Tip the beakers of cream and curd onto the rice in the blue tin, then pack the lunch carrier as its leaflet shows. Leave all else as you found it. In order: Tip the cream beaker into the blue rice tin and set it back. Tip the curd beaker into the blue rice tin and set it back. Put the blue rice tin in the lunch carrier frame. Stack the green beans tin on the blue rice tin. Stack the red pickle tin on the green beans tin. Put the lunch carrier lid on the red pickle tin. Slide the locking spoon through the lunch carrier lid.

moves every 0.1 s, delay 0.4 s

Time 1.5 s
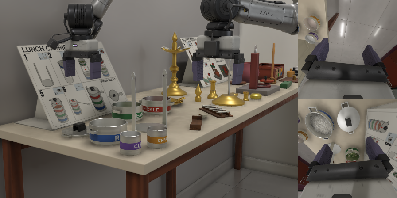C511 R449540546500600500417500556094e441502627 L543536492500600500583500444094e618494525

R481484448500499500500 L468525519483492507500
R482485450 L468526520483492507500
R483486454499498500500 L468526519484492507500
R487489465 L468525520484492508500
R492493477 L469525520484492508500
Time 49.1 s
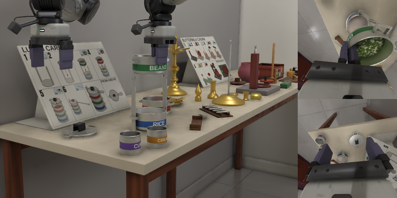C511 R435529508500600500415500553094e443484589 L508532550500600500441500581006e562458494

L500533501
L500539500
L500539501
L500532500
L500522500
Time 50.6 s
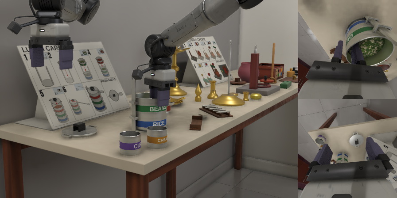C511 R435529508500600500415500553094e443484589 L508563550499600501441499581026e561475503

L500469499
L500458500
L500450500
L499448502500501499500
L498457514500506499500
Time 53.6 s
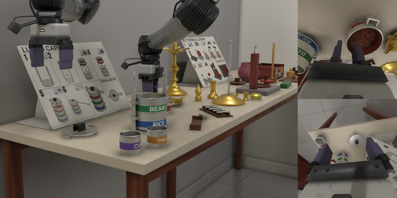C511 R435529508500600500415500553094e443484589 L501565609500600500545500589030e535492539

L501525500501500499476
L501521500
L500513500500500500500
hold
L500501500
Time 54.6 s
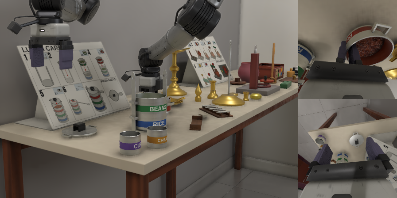C511 R435529508500600500415500553094e443484589 L502576609500600500545500589008e537495543

L500484500500499500500
L500470499500496500500
L500457497500492500500
L500447494501487500504
L500444492501484499500
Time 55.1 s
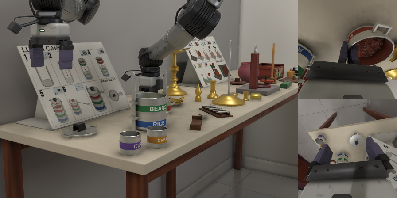C511 R435529508500600500415500553094e443484589 L502575608500600500545500589006e537495543

L501444492500482499500
L501444491500481500500e502491485
L502446487500480500500e505492484
L502452480500480499500e508492482
L503463470500480499500
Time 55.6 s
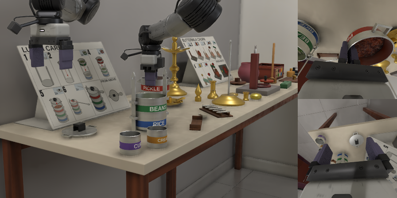C511 R435529508500600500415500553094e443484589 L502553606500600501529499596006e536489534

L504475460500480500500
L505487450500481500500
L506496445500482500500
L506500443500482500500
L506501443500482500500
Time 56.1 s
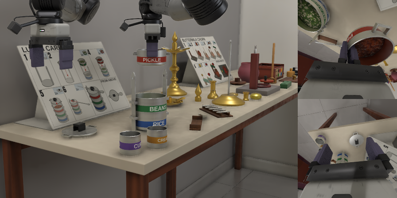C511 R435529508500600500415500553094e443484589 L503527597500600500494500600006e539484524

L505501445500482500500
L505502449500483500500
L504503459500487500500
L503503471500491500500
L501503484500495500500e513500498
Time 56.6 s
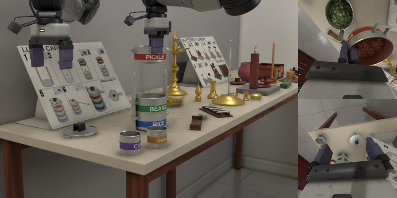C511 R435529508500600500415500553094e443484589 L506524569500600500461500592006e559478507

L500502492500497500500
hold
hold
hold
hold
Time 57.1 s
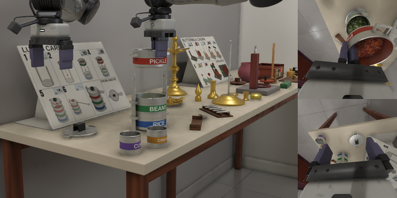C511 R435529508500600500415500553094e443484589 L508525550500600500442500581006e573474500

hold
hold
L500499501
hold
hold
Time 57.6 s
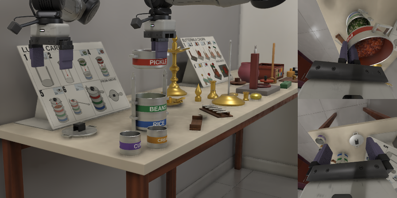C511 R435529508500600500415500553094e443484589 L508526550501600500441500581006e573474500

hold
L500507500501500501500
L500515500
L501522500
L500524499
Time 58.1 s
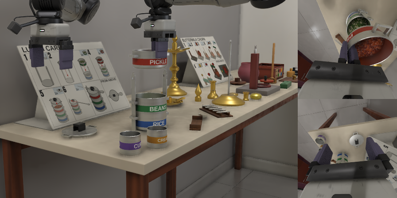C511 R435529508500600500415500553094e443484589 L508526550500600500441500581006e573475501

L500521499
L500517500
L500516500
L499518500
L500521500
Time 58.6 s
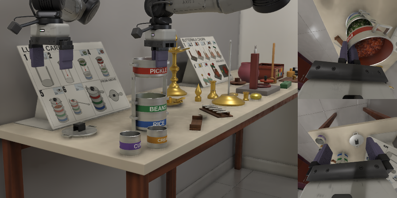C511 R435529508500600500415500553094e443484589 L508534550500600501441499581006e574478502

L500522501
L500518500
L500513500500500501520
L500506500
hold
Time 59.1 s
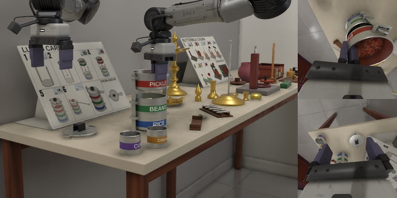C511 R435529508500600500415500553094e443484589 L508544550500600501441499581006e575481505

hold
hold
hold
hold
hold
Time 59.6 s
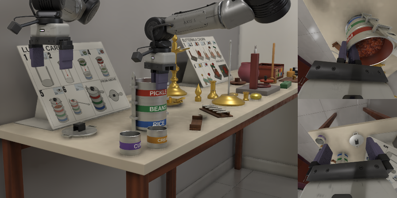C511 R435529508500600500415500553094e443484589 L508550550499600500441499581014e575483507

L500492500
L500482500
L500469499
L501461499
L500465499
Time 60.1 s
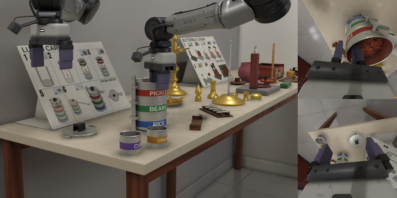C511 R435529508500600500415500553094e443484589 L508550550499600501441499581026e575483507

L500477500
L500489501
hold
hold
hold
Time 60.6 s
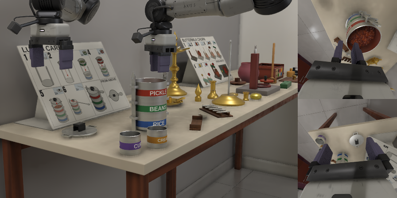C511 R435529508500600500415500553094e443484589 L508535550499600500441499581026e575478502

hold
L500499500
R500496500e499495500 L500495500e500497501
R500488500e499487500 L500488500e500489501
R499479499e499480500 L500480500e499481500
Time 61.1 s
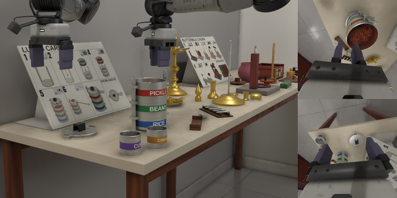C511 R435529508500600500415500553094e443484589 L508532550499600501441499581026e574477502

R500473499e499478500 L500474499e499477499
R500475500e499478500 L500475500e499478499
R500478501e500478500 L500477500e499478500
R500479501e500478500 L500478500e499478500
R501479500e500478500 L500479500e499479500
